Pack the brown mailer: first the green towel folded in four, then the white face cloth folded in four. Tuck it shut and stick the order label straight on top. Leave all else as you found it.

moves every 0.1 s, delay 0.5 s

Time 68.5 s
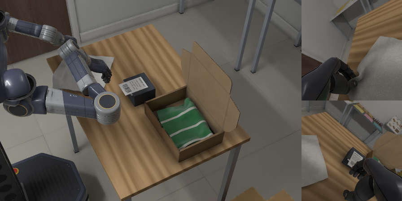C548 R442803552494600497588507547045t515517624i521577625m504577625r488577622l472580609e462760474 L401833625500600500454500411001t517459624i521441626m504445625r487449621l472447609e317793633

R498504502500503500500 L500496499500502500500t500503500
R498504503500503500500 L500493499500503500500
R497505504500503499500 L502486501500507500500
R497507505500504499500 L505480501500512500500
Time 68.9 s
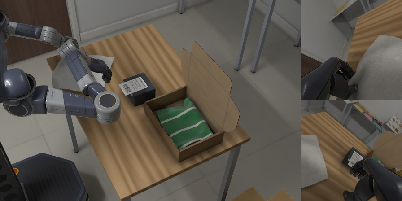C548 R442804553494600497589507545047t515516624i521578625m504578625r488579622l472581609e462760476 L401835625500600500454500411037t515479625i521425626m504429625r488427622l471424610e316794632

R496508506500504500500 L509479501500515500500
R496508506500505500500e499502514 L513483500500516500500
R496509507501506499500e499501515 L519490499500517500500
R496509509501506499500 L523496498500517499500
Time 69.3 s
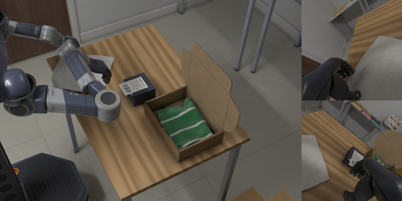C548 R441806554495600497591506541047t515516624i521578625m504578625r488579622l472581609e462761480 L401832625500600500451500413049t515485624i521421626m504422625r487421621l473419609e316792633

R496509509500505499500 L524498498500517499500e510490508
R496509508500505499500 L524499497500518499500
R495509509500506499500 L524499497500518500500
R495509509500506499500e496500519 L524499497500517500500
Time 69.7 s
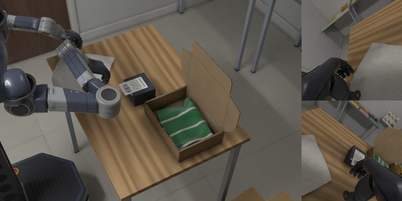C548 R440809557495600498594505534047t515516624i521578625m504578625r488579622l472581609e462763486 L406824626499600500432500426049t515485624i521421626m504422625r487421621l473419609e317786637

R496509508500506499500e498492516 L524499497500517499500
R496509508501506499500e497492516 L524499497500517499500
R495509509501506499500 L524499497500517500500
R495509509500505500500 L524499497500517500500
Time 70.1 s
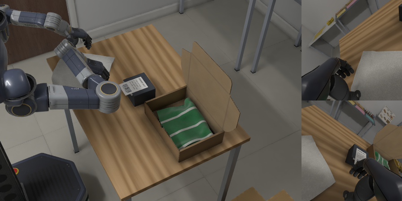C548 R438814562496600499596504526047t515516624i521578625m504578625r488579622l472581609e460765494 L417824625500600500415500447049t515485624i521421626m504422625r487421621l473419609e322782640

R496509508500505500500 L524499497500517499500
R496509508501506499500e495501514 L523500498500517499500
R496511507501506499500e494493517 L518503498500517499500
R496512507500506499500e494496516 L513506498500517499500
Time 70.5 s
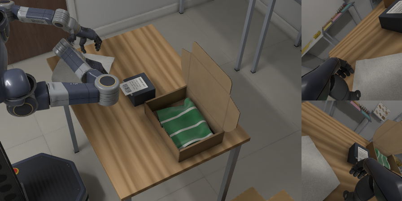C548 R437818566498600499598502517047t515516624i521578625m504578625r488579622l472581609e458763501 L428824625500600500404500472049t515485624i521421626m504422625r487421621l473419609e330778643

R496513506500506499500 L507509498500517499500
R496515505500506499500 L503512498500517500500e505503499
R497514503500506499500 L500512499501515500500
R498510501501504499500 L500509499501511500500
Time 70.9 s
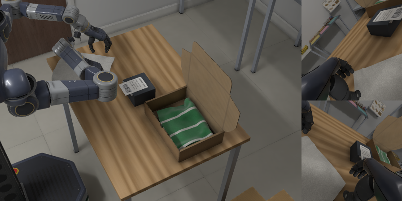C548 R435822570498600500600502509047t515516624i521578625m504578625r488579622l472581609e456764508 L439824624500600500400500498049t515485624i521421626m504422625r487421621l473419609e337776644

R498505500501502500500 L499505498500506500500
L499501498
R500500499500500500500
R500499499
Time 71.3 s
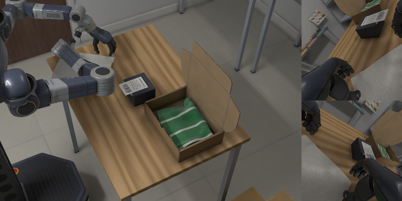C548 R433829574500600500600500499047t515516624i521578625m504578625r488579622l472581609e453767514 L442829624500600500403500523049t515485624i521421626m504422625r487421621l473419609e340778644

hold
R494499500 L494500500
R486500502 L486500501
R476500504e490494519 L476500503
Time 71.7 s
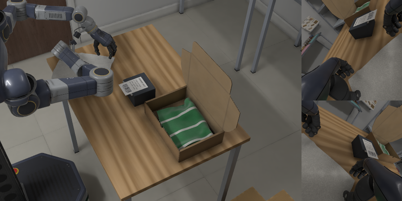C548 R433831574500600500600500496047t515516624i521578625m504578625r488579622l472581609e452768514 L442831624500600500405500531049t515485624i521421626m504422625r487421621l473419609e341779643

R467500506e486485527 L467500504
R463500507500499500500e482483530 L462500505
R462500507e480493527 L462500505
R469500505e482495522 L468499503
R478500503e486490517 L477500501
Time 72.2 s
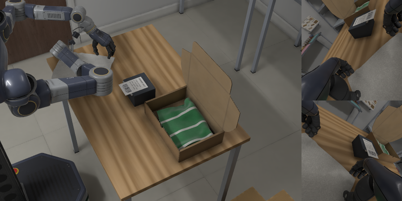C548 R429831575500600500600500496047t515516624i521578625m504578625r488579622l472581609e450768519 L438831624500600500405500531049t515485624i521421626m504422625r487421621l473419609e335780643

R488500501e491493510 L487500500500499501500
Re496497504
R499500499 L499499499500500500500
hold
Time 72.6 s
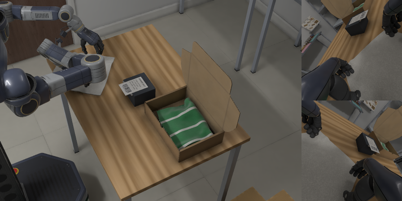C548 R413831578500600500600500497047t515516624i521578625m504578625r488579622l472581609e441763531 L422831627501600500405501531049t515485624i521421626m504422625r487421621l473419609e319781640

L500499499
R500506501 L500506501
R501514503 L501514504
R501517504 L502517505
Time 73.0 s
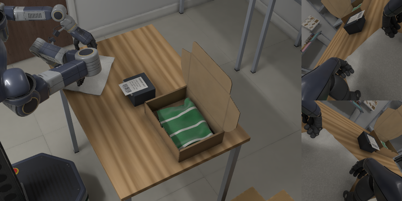C548 R409832579500600500600500497047t515516624i521578625m504578625r488579622l472581609e439761533 L417832627500600500405500530049t515485624i521421626m504422625r487421621l473419609e315781639

R500514504500501500500 L501514504500501500500e505503500
R500510502 L500510501
R500507499 L500506500
R500504498 L500504499
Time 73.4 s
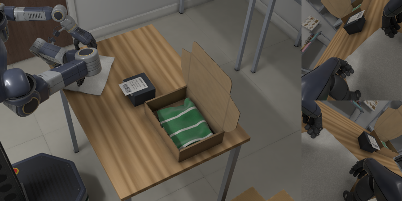C548 R409834580500600500600500497047t515516624i521578625m504578625r488579622l472581609e438763534 L417834628500600500405500530049t515485624i521421626m504422625r487421621l473419609e316783638

hold
Ri500501500 Lt500499500
L499503499m500499501
Rt500502501i500499501m500499501r500498500l500499500 Lt500497500i500502500m500501501r500502500l500502500
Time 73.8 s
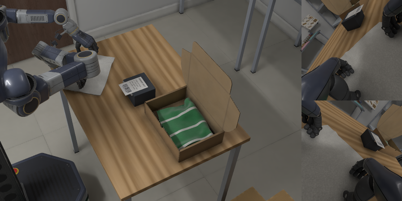C548 R409839582500600500600500496047t515516624i521578625m504578625r488579622l472581609e437765534 L418839630500600500405500531049t515485624i521422626m504422625r487421621l473419609e316784638

Rt500505500i500496500m500496500r500495500l500495500 Lt500494500i500505500m500504501r500505500l500505500
R499503499 Lm500505500l500505500
R499504499t500506500i500495500m500495500r500495500l500495500 Li500505500m500505500r500505500l500505500
Ri500496500m500496500r500495500l500495500 L499503499t500496500i500506500m500505500r500505500l500505500
Rt501505500i500496500m500496500r500495500l500495500 Lt500496500m500505500r500505500l500505500
Rt501506499i500495500m500496500r500495500l500495500 Lt500495500i500506500m500505500r500505500l500505500
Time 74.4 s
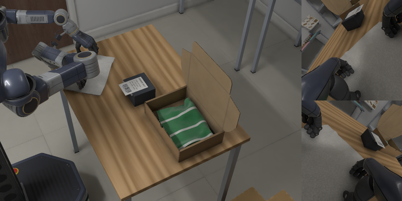C548 R409839582501600500600499497047t515516625i521577625m504578625r488578622l472580609e437765534 L418839630501600500405501531048t515485624i521422626m504422625r487422622l473420609e316784638

Rm500496500r500495500l500495500 Lt501495500i500506500m500504500r500505500l500505500
Rt501506499i500496500m500496500r500495500l500495500 Lt501495500i500506500m500504501r500505500l500505500
Rt500504500i500495500m500496500r500495500l500495500 L499504500t501494500i500507500m500504501r500505500l500505500
Rt500504500i500495500m500496500r500495500l501495500 Lt500494500i500507500m500505501r500505500l500505500
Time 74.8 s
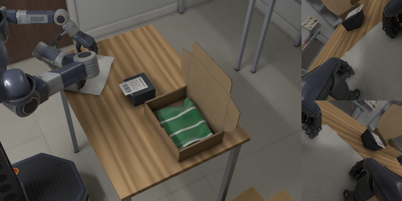C548 R409839582500600500600500496040t514518625i521573625m504573625r488571622l472573609e437766534 L418839630501600500405501531039t514481624i521428626m504428625r487429622l473427609e317784638

Ri500495500m500496500r500495500l501494500 Lt500494500i500507500m500505500r500505500l500505500
Rt500504500i500495500m500496500r500495500l500495500 Lt500493500i500508500m500506500r500505500l500505500
Rt500505500i500495500m500496500r500495500l500495500 L498503499t500493500i500508499m500506500r500505500l500505500
Ri500495500m500496500r500495500l500495500 L498504499t500493500i500509499m500505500r500505500l500505500
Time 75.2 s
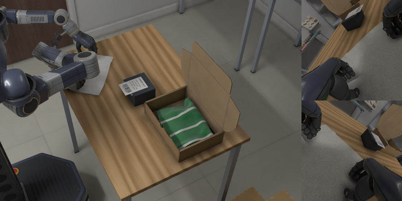C548 R409839582501600500600499496031t515523624i521570625m504569625r488565622l472567609e437766534 L418839630501600500405501531030t515478625i521433626m504433625r487435622l473433609e317784638

Rt500505500i500494500m500496500r500494500l500495500 L499504500t501493499i500508499m500505500r500505500l500505500
Rt500506500i500494500m500496501r500494500l500495500 Lt501492499i500507499m500505500r500505500l500505500
Rt500506500i500494500m500496501r500494500l500495500 Lt501497499i500507498m500505500r500505500l500505500
Rt500506500i500493500m500495500r500494500l500494500 L499503499i500503499m500505500r500505500l500505500
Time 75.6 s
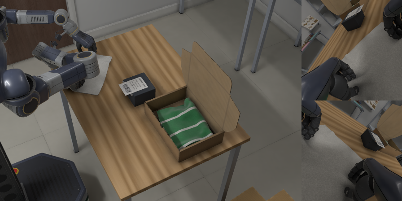C548 R409839582501600500600499496025t515525624i521565626m504565625r488559622l472560609e437766535 L418839630501600500405501531017t515472625i521441627m504440625r487441622l472439609e317784638

Rt500506500i500493500m500495500 Lm500505500r500505500l500505500
Rt500507500i500492499m500495500 Lm500505500
Rt500507500i500497499m500495500 Lt501490498i499505498m500501499
Rm500494500 L498504500t502480494i499510496m500503497
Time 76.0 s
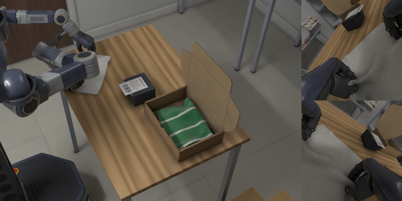C548 R409839582501600500600499496015t515530625i521559626m504560625r488552622l472554609e437766535 L418839630501600500405501531007t515468625i521447626m504446625r487447622l472445609e317784638

R499504498t500503499m500494499 Lt503471489i498515494m501506496
Rt501511497i500493498m500497498 Lt503471489
R499504498t502521493i499488496m500495497
Rt503530488i499483494m500493496
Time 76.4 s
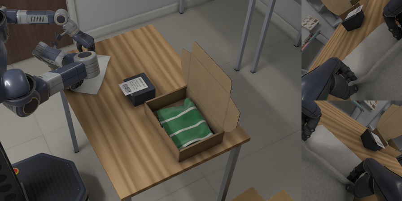C548 R409839582501600500600499496005t515534625i521553626m504555626r488547622l472549609e437765534 L418839629501600500405501531006t515470625i521448626m504450626r487452622l472451609e317784638

Rt503531487i499483493 Li503516493
Lm500508497
hold
Rt502531487i492487494m501493496
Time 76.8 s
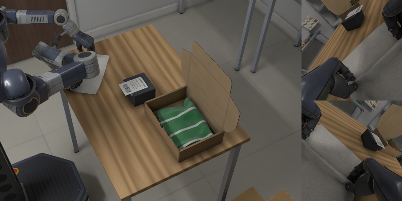C548 R409839582500600500600500496003t515535626i521554626m504552626r488547622l472549609e437765534 L418839629501600500405501531002t515465624i517449626m504449625r487453622l472451609e317784638

hold
R500501499m501493497 L499502499i502517493
R501496499i493485494 L499496499
R501489500t503529487 L499490498
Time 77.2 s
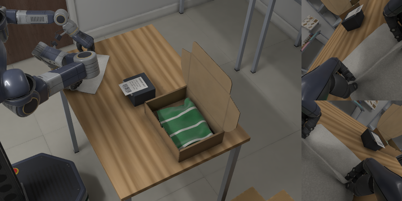C548 R409839582500600500600500496000t516537625i528550626m503552625r488547622l472549609e437766534 L418839630501600500405501531001t515465624i517448626m504449625r487453622l472451609e317784638

R500484500i495483493 L499485497t501475490
R499485499t504529487i499481492m501492496 L499484497i494516493
R499491499 L499490498
Lt500475490i494517493m501507497
hold
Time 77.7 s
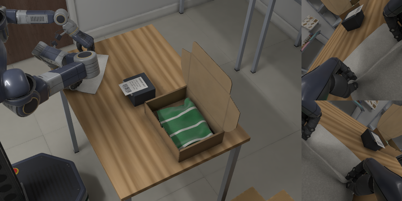C548 R409838582500600500600500496000t514539625i522553627m503552625r488547622l472549609e437765534 L418838630500600500405500531000t518464624i525448626m503450625r487453622l472451609e316783638

Lt501475489i496518492
Lt501473489i495518492m501508496
hold
L500499498
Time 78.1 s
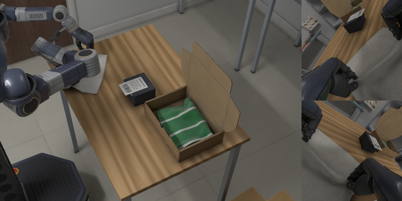C548 R409833582500600500600500497000t513539625i518554627m503552625r488547622l472549609e438763534 L417833629500600500405500531000t517463624i523447626m503450625r487453622l472451609e316782639

R500500498 L500499498
hold
hold
R500499499 L500498498
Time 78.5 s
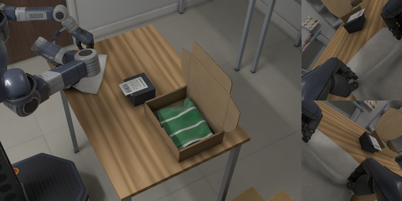C548 R409833582500600500600500496000t513539625i517554627m503552625r488547622l472549609e438763534 L418833629500600500405500531000t516463624i522448626m504451625r487453622l472451609e316782639

R503494498501499500500 L502493498500499500500
R508487497502498500500e509488493 L505486498500498501500
R514478496502497500500 L510478497499497501500e511487508
R519471495502496500500 L512471497498496500500e512483509
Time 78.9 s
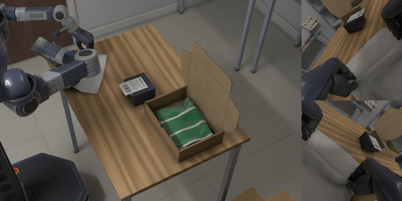C548 R409833582500600500600500497000t513539625i517554627m503552625r488547622l472549609e438763534 L418833629500600500405500531000t516463624i519447626m503451625r487453622l472451609e316782639

R520468496502493499500 L508467498498493500500
R518466498501490499500 L502465499499490500500
R515465500501488498500 L496465500500488499500
R514466501500486498500e511477481 L491467500500486498500t503474489
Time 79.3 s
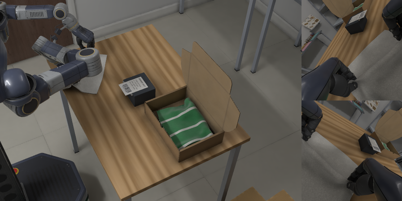C548 R413828582500600502600500499000t513539625i517554627m503552625r488547622l472549609e441758531 L420828628499600499404500528000t516463624i519447626m503451625r487453622l472451609e319778641

R513472502500485498500e510477480 L487472499500485497500
R511479502501484498500 L485478498500484498500
R509485502501484498500 L483485496500483499500e483489496
R508490503501484498500 L482490495501483499500e483490495
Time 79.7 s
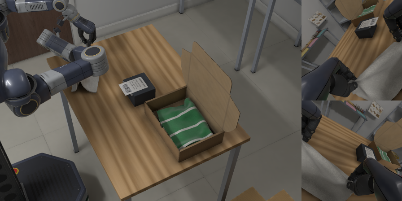C548 R421813581501600504599498514000t514539625i517555627m503552625r488547622l472549609e448749523 L422813628500600497401501515000t515463624i519447626m503451625r487453622l472451609e319771643

R507493503501483498500 L480493494501483498500e483493493
R506493502501484499500 L481494494500484498500e483494494
R505494501501487499500 L485495495500487499500e490496496
R504496501501491499500 L489496497500491500500
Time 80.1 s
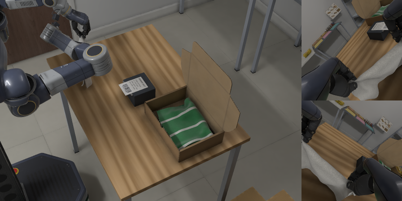C548 R426803583503600504593495537000t514539625i517555627m503552625r488547622l472549609e453741514 L416803628504600498401504490000t515463624i519447626m503451625r487453622l472451609e311765641

hold
R500500499500499500500 L498499499
hold
hold
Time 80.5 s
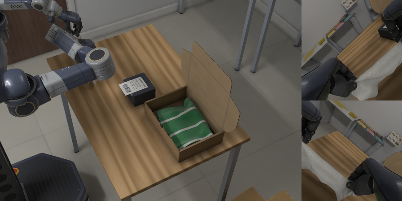C548 R429801584504600506582493557000t515539625i517555627m503551625r488547622l472549609e456739506 L408800626507600500406507467000t514463624i519448626m503450626r487453622l472451609e304763639

hold
hold
hold
hold
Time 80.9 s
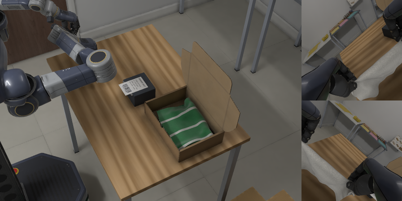C548 R430800585504600506579493561000t515539625i517555627m503551625r488547622l472549609e456739505 L407800626507600500407506464000t514463624i519448626m503450626r487453622l472451609e303762638

hold
hold
hold
hold
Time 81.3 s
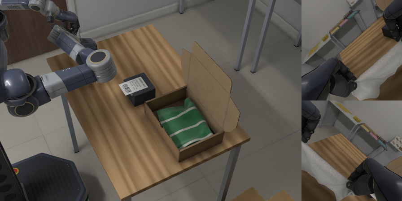C548 R430800585504600506579493560000t515539625i517555627m503551625r488547622l472549609e456739505 L407800626507600500407506464000t514463624i519448626m503450626r487453622l472451609e303762638

hold
hold
hold
hold
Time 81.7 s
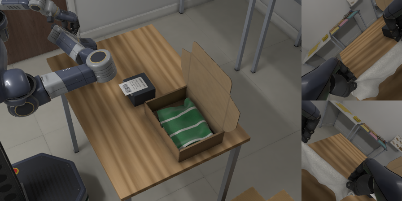C548 R430800585504600506579493560000t515539625i517555627m503551625r488547622l472549609e456739505 L407800626507600500407506464000t514463624i519448626m503450626r487453622l472451609e303762638

R502506500500500501500 L502506500500499501500
R506514502499500503500 L506514502499499502500
R512522505498500504500 L511522505498500504500
R516527508498499504500e502515500 L516527508498500505500
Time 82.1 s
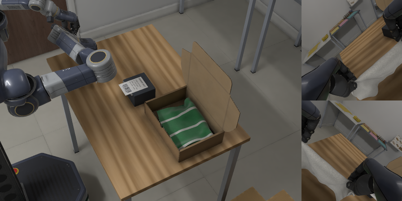C548 R430800585504600506579493560000t515539625i517555627m503551625r488547622l472549609e456739505 L407800626507600500407506464000t514463624i519448626m503450626r487453622l472451609e303762638

R521528511498500503500e502516501 L522528511498500504500
R526526513499500503500e502518500 L526527513499500502500
R529526515499500503500e501518501 L528526514499500502500
R530526515e499517505 L530525515
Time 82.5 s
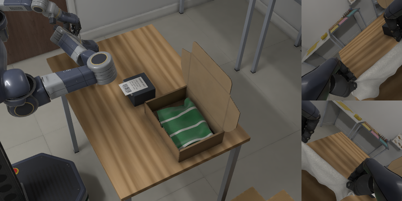C548 R432806586501600504580497560000t515539625i517555627m503551625r488547622l472549609e457743505 L409806628504600498407503463000t514463624i519448626m503450626r487453622l472451609e307765640

R530525516500500501500t503529487e499515506 L530524516500500501500
R531524516500500502500 L530524516500500501500
R530523515499500502500 L529523516499500502500e531507502
R527522514 L528521514e531506500
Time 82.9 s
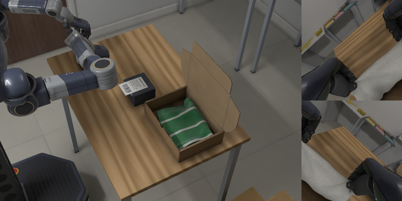C548 R444819592495600501579503561000t515539625i517555627m503551625r488547622l472549609e458751505 L420819634498600495407497464000t514463624i519448626m503450626r487453622l472451609e319769643

R523518512 L524518512e526508498
R519514509501500500500 L519514510e521506498
R514509506 L513509507
R509505504 L509505504500499500500
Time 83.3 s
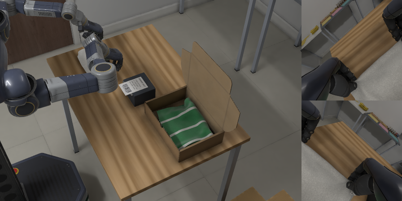C548 R457830600492600499579506561000t515539625i517555627m503551625r488547622l472549609e456758508 L433830641495600494407493464000t514463624i519448626m503450625r487453622l472451609e333773645

R503502502
R501500500
hold
hold
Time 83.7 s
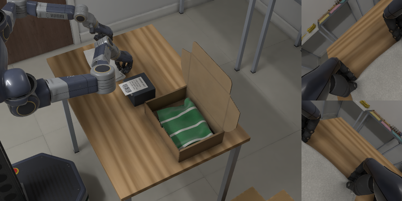C548 R466837605492600499579507561000t515539625i517555627m503551625r488547622l472549609e454763512 L442837646495600493407493464000t514463624i519448626m503450625r487453622l472451609e342775644

R499498498 L500498499t504474489
R499497499t502519492i503487495m501499499r499506500l499505501 L500497499t503483493i501511496m501501498r500495501l499495501
R500496499t501500498i503504500m501510501r499517502l499512501 L500496499t502499498i502495499m501489500r499483502l499486501
Rt500487500i503513500m501517501r500519501l500518500 Lt501511500i501486500m501484500r499481500l500481500
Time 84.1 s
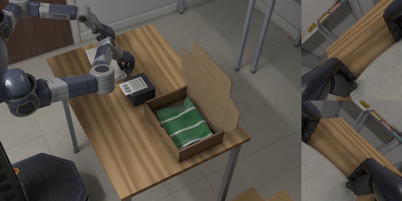C548 R467837606492600500579506561000t515539625i517555627m503551625r488547622l472549609e454764513 L443837647495600493407492463000t514463624i519448626m503450625r487453622l472451609e343776644

R499497499t499484499i501515499m501516500r500517499l501517499 L500497498t500513501i500483499m500486500r501487499
R499497499t499484500i501513499m501512500r501510499l501510499 L500496498t500514501i499485499m500488500r501493498
R499495498t499493500i500505499m500504500r500504499l501506499 L499495499t500506500i500494499m500494500r501495499l501494499
R499493498t500499500i500500499 L499493499t500501500i500499500m500497500l501496500
R500485499 L499485499
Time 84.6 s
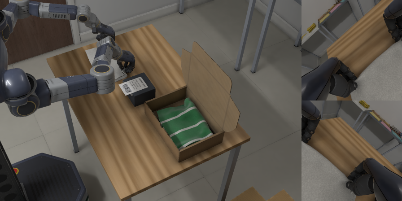C548 R467837606492600500579506561003t516539624i520557627m503556625r487557623l471557610e454763512 L444837647495600493407492463004t515463623i522445626m504444625r487443623l471443610e343775644

R499478499500499500500t500500501i500501500m500501500r500502500l500502500 L499476499
R495478500500495500500t500499500i500501500e502488497 L495473502
R491484502500490499500t500497500i500504500m500503500r500504500l500504500e501491499 L491474504
R489490504501486498500e501496499 L487476507
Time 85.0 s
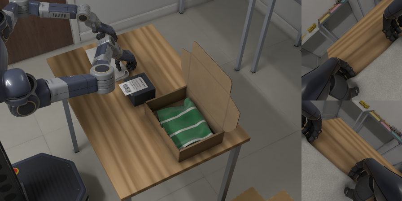C548 R467835606492600500579506561033t515523624i521571626m504570625r487570622l472571609e454762512 L444835647494600493407492463032t515477624i521429625m504430625r488431621l472430609e343775644

R487495505501483498500t500496500i500504500m500504500r500504500l500504500 L485477509
R487497504501482498500i500503500l500503500 L484478509
R486497505501482498500t500496500i500503500m500504500r500504500l500504500 L484478509
R485496505501482498500t500496500i500503500m500503500r500504500 L485478509e489487502
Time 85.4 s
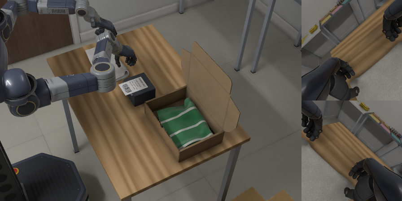C548 R466827606492600499576506565033t515523624i521571625m504571625r487571622l473573609e455758511 L442826648495600493407493463031t515476624i521430625m504430625r488430621l473428609e341770646

R485496505501481499500t500496500i500503500m500503500l500503500e500504500 L484479509
R487497505501482499500t500496500i500504500m500503500r500503500l500503500e500502499 L484479509
R488497505502482498500t500497500m500503500r500503500l500503500 L485479509500501499500
R487499504501482498500t500497500i500503500m500503500l500503500 L486482508499501498500
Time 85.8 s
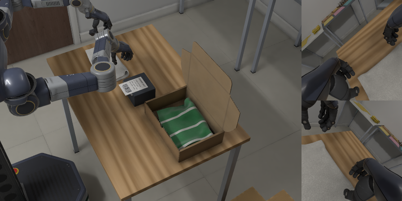C548 R460825609496600499557503582041t515519624i521575625m504575625r487575622l472578609e456758510 L436816652495600493407493463031t515476625i521430625m504430625r488430621l473428609e334766646

R488500504501482499500r500502500 L487483508499501498500
R489502505501482500500 L488485507498501497500
R491503505501482500500m500501500 L489486506498501496500
R491503504500481500500 L489488505498501496500
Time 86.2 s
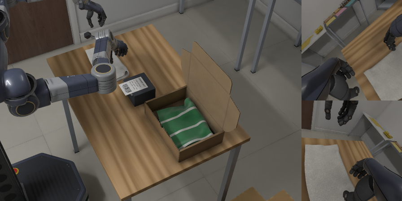C548 R454824611498600499532501595049t515515624i521579625m504579625r487579622l472582609e456760509 L429807657495600493407493464031t515476625i521430625m504430625r488430621l473428609e328761646

R491504504500481500500e493509509 L489488505497502495500
R491505504501482500500e492510512 L490489506497502495500
R491505504500482499500e490511513 L490489505497502495500
R491505504500481499500e489510516 L490490505497501495500
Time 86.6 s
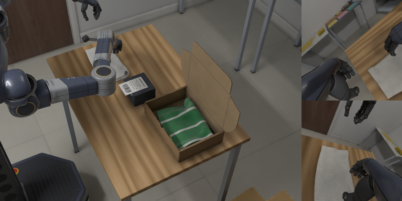C548 R449824614500600500504500600054t515512624i521581625m504581625r487582622l472584609e455765511 L424800660499600491406496465031t515476625i521430625m504430625r488430621l473428609e322762645

R492504504500482500500e488507517 L490489505498501495500
R494503503500486500500 L492491504498501496500
R495502502501490500500 L495493502498501497500
R497501500501495500500 L497496500499501498500
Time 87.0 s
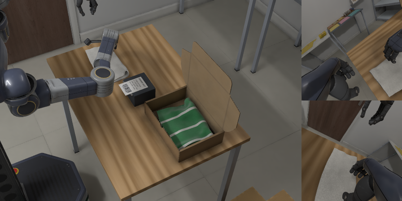C548 R446827617500600500476500597054t515512624i521581625m504582625r487582622l472584609e451769515 L420795663506599487405502468031t515476625i521430625m504430625r488430621l473428609e317764644

R499499499500498500500
hold
hold
hold
